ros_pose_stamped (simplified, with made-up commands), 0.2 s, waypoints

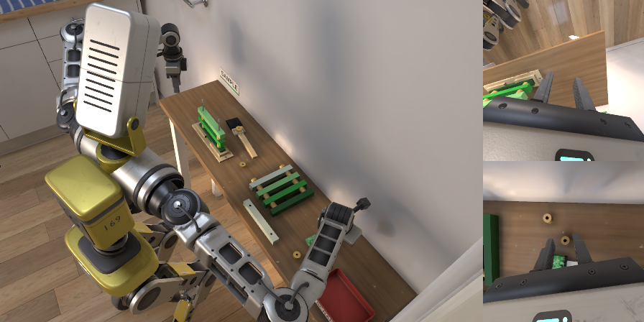R 398 -477 53, 42 0 -91, -2 -100 -1, 34. L 461 304 141, 0 0 -100, 72 69 0, 38. Base. Camera -201 -595 973, 50 43 -76, 67 -74 2
right_pose: {position: {x: 0.3976, y: -0.4767, z: 0.0525}, orientation: {x: -0.976, y: 0.008, z: -0.216, w: 0.001}}
right_gripper: {position: 0.0341}
left_pose: {position: {x: 0.4608, y: 0.3039, z: 0.1406}, orientation: {x: -0.394, y: -0.919, z: 0.001, w: 0.001}}
left_gripper: {position: 0.0379}
base: {forward: 0.0000, left: 0.0000, turn_left: 0.000}

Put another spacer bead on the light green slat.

right_pose: {position: {x: 0.3976, y: -0.4767, z: 0.0405}, orientation: {x: -0.976, y: 0.008, z: -0.216, w: 0.001}}
left_pose: {position: {x: 0.4606, y: 0.3038, z: 0.1404}, orientation: {x: -0.394, y: -0.919, z: 0.001, w: 0.001}}
base: {forward: -0.0001, left: 0.0000, turn_left: 0.000}
